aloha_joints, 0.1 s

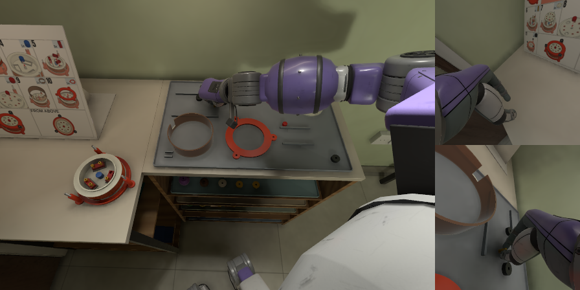R joints 67 57 -75 103 15 -41 31, 536 -247 24, 31 -30 -90, 82 57 9, 0, tips 15 37 124, 16 55 126, 7 44 73, -10 40 65. L joints 92 67 -83 108 41 -81 93, 511 364 133, 0 0 -100, -71 -71 0, 9, tips 15 -29 124, 15 -64 125, 7 -43 74, -10 -40 66. Torso joints 462. Base. Head -29 60. Camera 131 -33 532, 44 -25 -86, -49 -87 0
[1.602, 1.165, -1.453, 1.886, 0.714, -1.410, 1.622, 0.10, 0.015, -0.029, 0.124, 0.015, -0.064, 0.125, 0.007, -0.043, 0.074, -0.010, -0.040, 0.066, 1.162, 1.000, -1.301, 1.800, 0.266, -0.724, 0.550, 0.00, 0.015, 0.037, 0.124, 0.016, 0.055, 0.126, 0.007, 0.044, 0.073, -0.010, 0.040, 0.065, 0.462, 0.000, 0.000, 0.000, -0.510, 1.041]

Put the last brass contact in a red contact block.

[1.602, 1.166, -1.453, 1.886, 0.714, -1.410, 1.622, 0.09, 0.015, -0.029, 0.124, 0.015, -0.064, 0.125, 0.007, -0.043, 0.074, -0.010, -0.040, 0.066, 1.172, 1.009, -1.299, 1.816, 0.282, -0.736, 0.541, 0.00, 0.016, 0.044, 0.122, 0.017, 0.049, 0.124, 0.007, 0.044, 0.071, -0.010, 0.040, 0.063, 0.462, 0.000, 0.000, 0.000, -0.511, 1.040]
